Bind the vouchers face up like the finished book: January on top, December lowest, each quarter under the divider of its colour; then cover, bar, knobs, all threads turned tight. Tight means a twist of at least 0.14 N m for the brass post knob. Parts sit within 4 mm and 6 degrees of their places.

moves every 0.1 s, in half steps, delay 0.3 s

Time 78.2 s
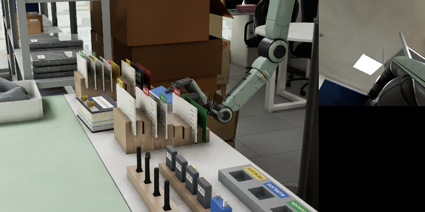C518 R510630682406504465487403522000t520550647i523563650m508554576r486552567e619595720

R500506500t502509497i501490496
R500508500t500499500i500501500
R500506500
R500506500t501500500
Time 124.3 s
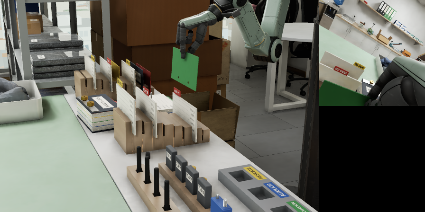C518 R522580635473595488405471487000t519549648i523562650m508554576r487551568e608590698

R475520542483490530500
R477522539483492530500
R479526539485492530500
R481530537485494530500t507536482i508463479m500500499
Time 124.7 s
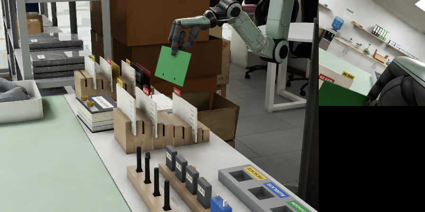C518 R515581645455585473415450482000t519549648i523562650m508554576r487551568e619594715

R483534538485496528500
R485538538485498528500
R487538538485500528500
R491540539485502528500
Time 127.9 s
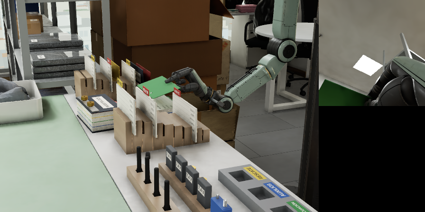C518 R510619682406505465487403522000t519549648i522562650m508554575r487551568e629595724

R500524500
R500520500
R500512500
hold
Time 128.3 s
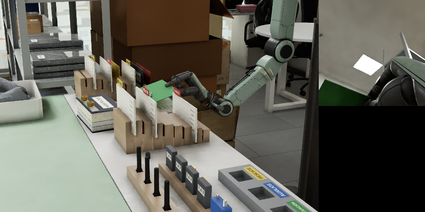C518 R510624682406505465487403522000t519549648i522562650m508554575r487551568e626595722

hold
R500504500t507528488i506471486
R500508500t502510497i502490497
R500506500t500499500i500500499
R500506500i500500499
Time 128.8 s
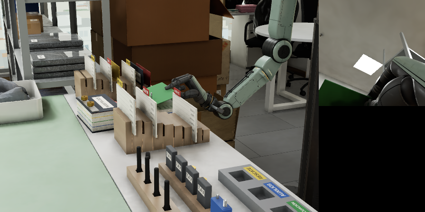C518 R510626682406505465487403522000t519549648i522562650m508554575r487551568e623595721

R500506500t500500499i499501499
R502504500t501501499i500504500
R517500507t501500499i499510501
R533494512t501497499i498513499m500499504r500499503
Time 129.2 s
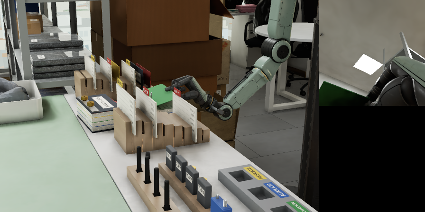C518 R510628682406505465487403521000t519545649i523562650m508554575r487551568e622595721

R533472510500498500500t501496500i498515498m500499507r500498507
R520450503500498498500i499508498m500501508r500497508
R494442485506494491500i499502500m500500506r500498508
R472440463511490486500t500500501m500500503
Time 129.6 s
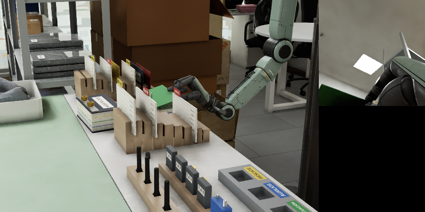C518 R513628683406505465487403521000t519543648i522567651m508554576r487551568e626595723

R462440451513488482500i500497501m500500503r500500503
R459446444516486478500m500500503
R459450440518486479500r500500501
R458454436518486477500m500500502
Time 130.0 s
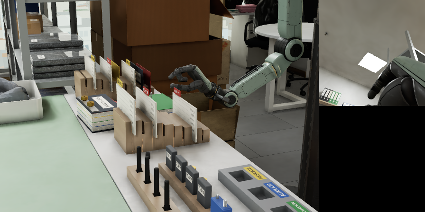C518 R513616680409513461479404517005t520540648i521574650m508553584r487548578e638595727

R459458432518486475500m500500502
R460464434518490475500
R464468439516492476500m500499502
R466468435516492478500
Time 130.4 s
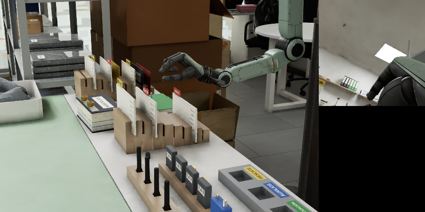C518 R505606666417533455462407501003t519540649i521572650m508553587r487548579e638595727

R468472438514496478500
R468474440514498476500
R466472435514500476500
R466470427515502474500
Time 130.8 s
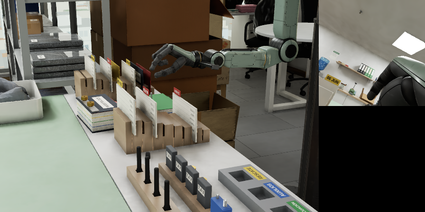C518 R497599652428553456447416486003t519540649i521572650m508552590r487548579e629595724

R464470423515504470500
R465472421515506470500
R464472423515508470500
R466476425513510470500
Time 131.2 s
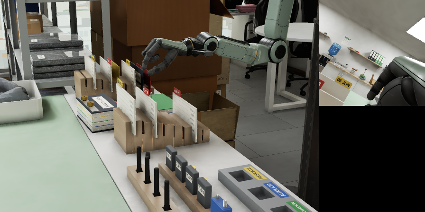C518 R490594638439570463432430478003t519540649i521572650m508552590r487548579e615594715

R468478426513512470500
R470482428513512470500
R471484432513512472500
R474490437512514476500
